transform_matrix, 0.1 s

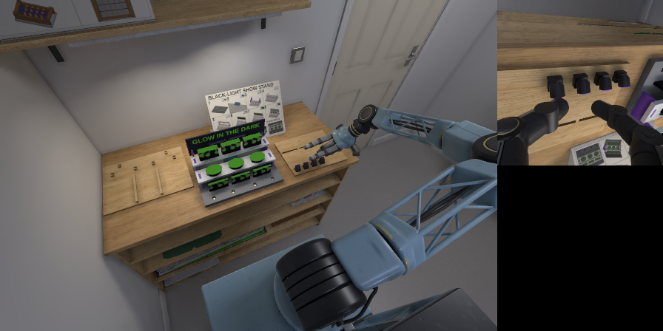R 574 -468 958, 27 40 -88, -6 92 40, 29, tips 0 -27 175, 30 125 157, 0 25 178, -30 125 156. Base. Camera 11 173 1780, 59 -25 -77, -38 -92 0
matrix: -0.962 -0.061 0.265 0.574 0.052 0.916 0.399 -0.468 -0.267 0.397 -0.878 0.958; gripper: 0.029; thumb: 0.000 -0.027 0.175; index: 0.030 0.125 0.157; middle: 0.000 0.025 0.178; ring: -0.030 0.125 0.156
base: 0.000 0.000 0.000

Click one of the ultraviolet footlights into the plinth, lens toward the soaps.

matrix: -0.961 -0.080 0.265 0.581 0.034 0.916 0.401 -0.483 -0.275 0.394 -0.877 0.957; thumb: 0.000 -0.027 0.176; ring: -0.030 0.125 0.157
